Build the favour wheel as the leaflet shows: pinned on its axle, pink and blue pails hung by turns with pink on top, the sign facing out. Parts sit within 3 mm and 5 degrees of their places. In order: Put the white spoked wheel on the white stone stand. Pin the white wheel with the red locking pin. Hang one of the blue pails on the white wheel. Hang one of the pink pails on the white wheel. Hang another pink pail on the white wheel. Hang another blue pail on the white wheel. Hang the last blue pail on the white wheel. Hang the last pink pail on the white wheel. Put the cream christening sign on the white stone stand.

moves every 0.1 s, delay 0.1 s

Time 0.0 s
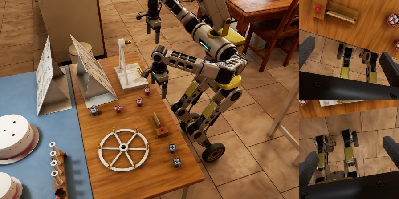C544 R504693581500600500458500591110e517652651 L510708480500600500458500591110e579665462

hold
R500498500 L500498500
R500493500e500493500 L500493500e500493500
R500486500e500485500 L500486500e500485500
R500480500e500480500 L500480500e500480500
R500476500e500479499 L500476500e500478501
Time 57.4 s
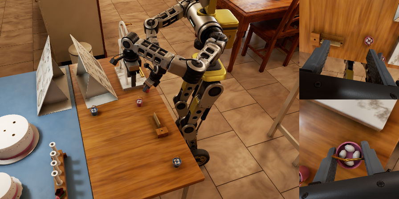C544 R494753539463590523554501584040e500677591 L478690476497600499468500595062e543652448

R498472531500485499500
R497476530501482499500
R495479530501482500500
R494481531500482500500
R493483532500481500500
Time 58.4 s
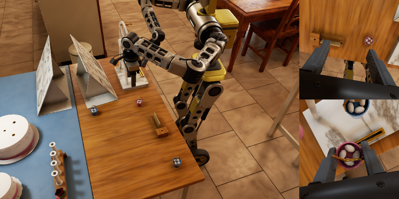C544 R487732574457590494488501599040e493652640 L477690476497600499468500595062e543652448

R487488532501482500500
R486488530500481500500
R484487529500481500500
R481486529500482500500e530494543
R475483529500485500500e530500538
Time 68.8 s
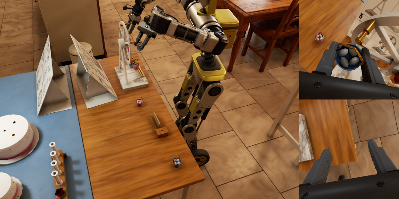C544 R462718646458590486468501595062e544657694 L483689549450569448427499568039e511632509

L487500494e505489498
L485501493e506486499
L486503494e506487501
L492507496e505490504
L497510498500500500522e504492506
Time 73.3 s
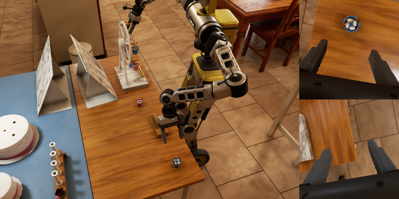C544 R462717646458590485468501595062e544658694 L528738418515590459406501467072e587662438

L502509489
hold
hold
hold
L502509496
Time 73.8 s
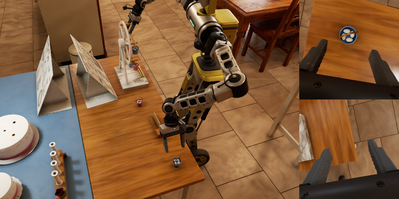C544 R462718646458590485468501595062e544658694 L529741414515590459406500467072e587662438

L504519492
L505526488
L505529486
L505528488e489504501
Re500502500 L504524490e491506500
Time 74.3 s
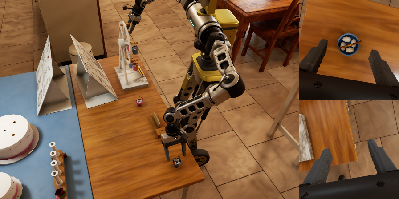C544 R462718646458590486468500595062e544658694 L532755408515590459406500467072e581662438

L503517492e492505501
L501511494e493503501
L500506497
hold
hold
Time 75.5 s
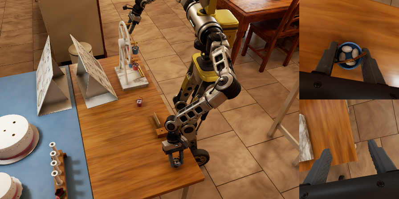C544 R462718646458590485468501595062e544658694 L533760405515590459406500467039e579664438

L500500500500500500490
L500500500500500500490
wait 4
L500493504
L498485509
L495480522
L492479536
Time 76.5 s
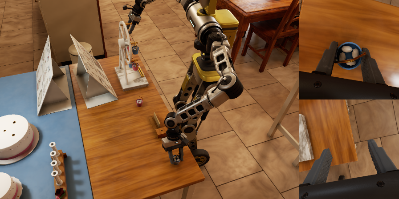C544 R462717646458590485468501595062e544658694 L532755410514590459406500467039e582663438

L490479544
L489480547
L488481548
L487482549500500500500
L486483549500502500500
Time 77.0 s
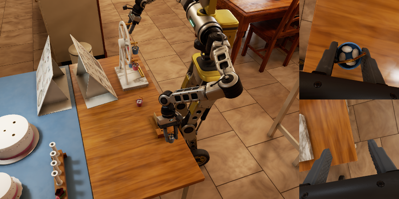C544 R462717646458590486468501595062e544658694 L525743436514590458405499467039e579662438

L486484549500505500500
L485484549500509500500
L485484548500513499500
L486486547500516499500
L486486545501518500500e468495508
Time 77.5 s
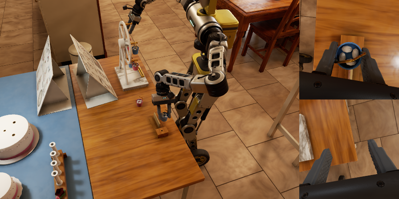C544 R462718646458590486468500595062e544658694 L517735463506590456401500487039e563662440

L487486544501518500500
L488487545500518500500
L489487545500519499500
L489486545500519499500
L489486545500518500500
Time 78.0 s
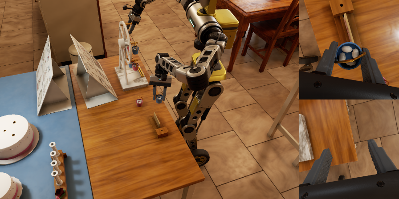C544 R462718646458590486468500595062e544657694 L511727488490590457403501523039e544659448

L490486545500518500500e464490523
L490486545500518500500
L490486546501519500500
L490486546501519500500
L490486546500518500500
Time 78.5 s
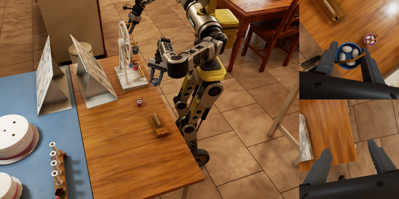C544 R462718646458590486468500595062e544657694 L505719513476590463417500555039e525655463

L490486546500518500500
L489486545500519500500
L489486545500519500500
L488486546500518500500
L487486546501518500500
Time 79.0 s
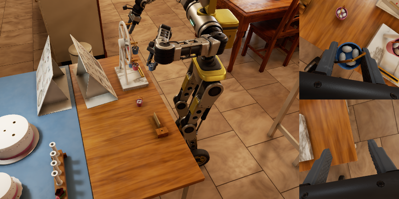C544 R462717646458590486468500595062e544657694 L499711538465589473441501580039e513650483

L487486546501519500500
L486485545500519500500
L485485545500518500500
L484486545500518500500
L483486544501519500500
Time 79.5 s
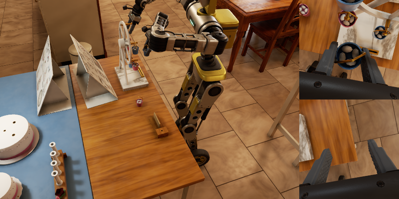C544 R462718646458590486468500595062e544657694 L492703564458590486472502596039e508646500

L482485543501519500500
L480484542500519501500
L477483543500518501500
L473482542501516500500
L470482539501513500500
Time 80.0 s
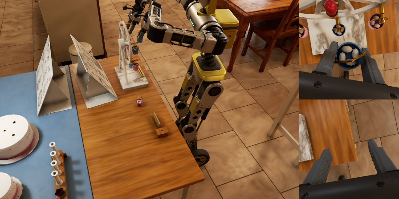C544 R462718646458590486468500595062e544657694 L480694588457590501506501600039e508644515

L468483534500509501500
L472487525500505501500
L479492516
L488496507501501501500
hold
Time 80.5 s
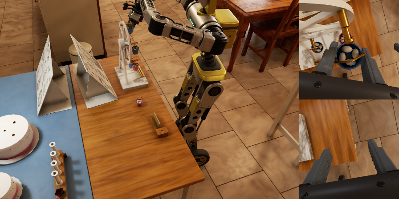C544 R462718646458590486468501595062e544657694 L467688600456590506516501599039e510643527

hold
hold
L493501498500499500508
L487501497
L484502496
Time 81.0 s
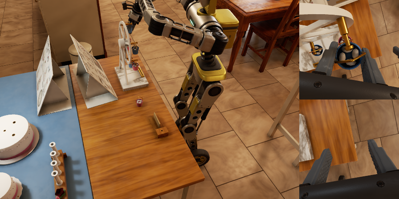C544 R462718646458590485468501595062e544657694 L464689599456590506515501599040e509643527

L485502495501500500500
L490506497
L496510499500500500522
L499508501
hold
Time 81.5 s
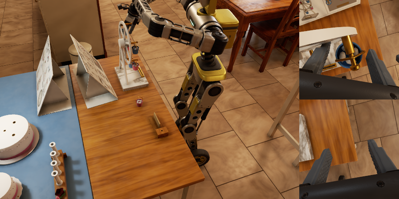C544 R462718646458590485468501595062e544657694 L460692598456590506516501599062e509646527

hold
hold
hold
hold
L504494499
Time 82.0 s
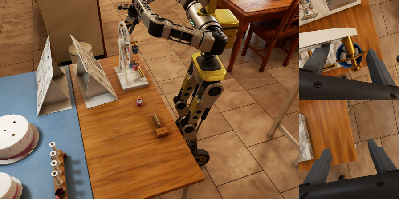C544 R462718646458590485468501595062e544657694 L460692598456590506515501599062e509646527

L509488498
L516491496
L522499495
L530505490
L536508485
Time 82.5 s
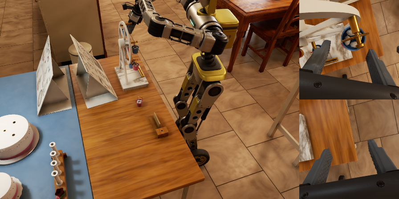C544 R462718646458590485468501595062e544657694 L470690595456590506515501599062e509643521

L538510476
L536511468500501499500
L531514462500503499500
L526517459500504498500
L521520457499506498500
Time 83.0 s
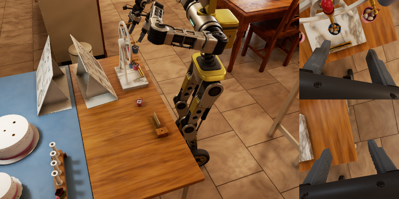C544 R462718646458590485468501595062e544657694 L488696577457590509519500598062e509644501

L517521456499508498510
L514524457499509498500
L510526457499508498500
L506528458499508498500
L502530458499508498500
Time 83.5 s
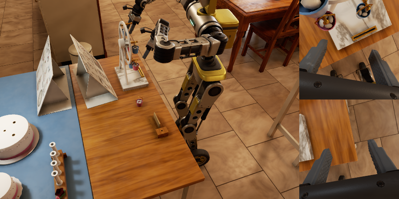C544 R462718646458590485468501595062e544657694 L495710554461591514534500594072e517652474

L499531459499508498500
L497530459500508498500
L496529459500509498500
L494529458499509498500
L494527457499508498500
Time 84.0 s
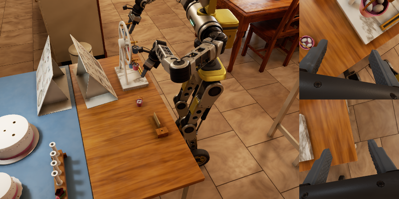C544 R462717646458590485468501595062e544657694 L493727531467593519550499587072e535660454

L494525456499508499500
L494523456499507499500
L494521458499505499500
L495517467499503500500
L497512478
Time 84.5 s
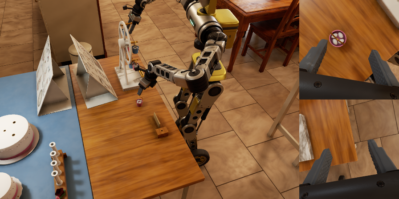C544 R462717646458590485468501595062e544657694 L490739509471593522559499581072e550663445

L499507489
hold
hold
hold
L496509502500501500500
L493519503
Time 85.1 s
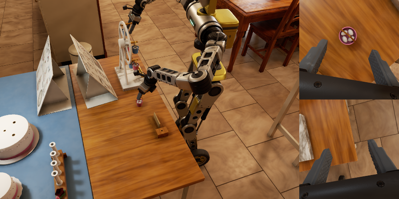C544 R462717646458590485468501595062e544657694 L489741506471593521559500581072e550664445

L491527504
L490531505
L491530506
L493525505
L495518504e489507508
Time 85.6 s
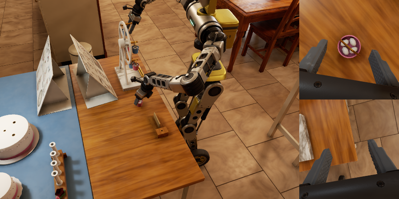C544 R462718646458590486468501595062e544657694 L485756508472593522560500580072e542672450

L496512502
L497505501
L500502500
hold
L500500501500500500460
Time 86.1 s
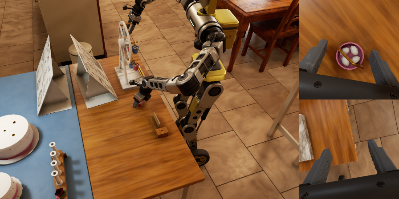C544 R462717646458590485468501595062e544657694 L483761509471593522560500580072e540673451

L500500500500500500460
L500500500500500500460
L500500500500500500460
hold
hold
L501490501
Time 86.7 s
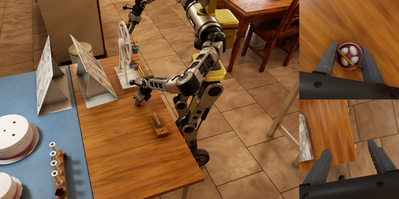C544 R462718646458590485468501595062e544657694 L483761509471593522560500580039e540673451

L502478504
L504467511500496500500
L505460518500491500500
L506458520499486499500
L507459520499483499500
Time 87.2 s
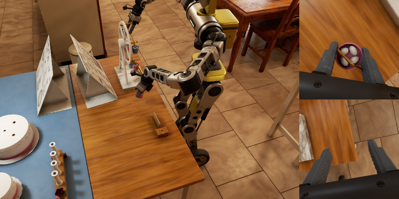C544 R462718646458590485468501595062e544657694 L486742516469594517549500587039e540667450

L506461520500482500500
L506463520500482500500e484485510
L506464521500482500500
L506465522500482500500
L507466525500482500500
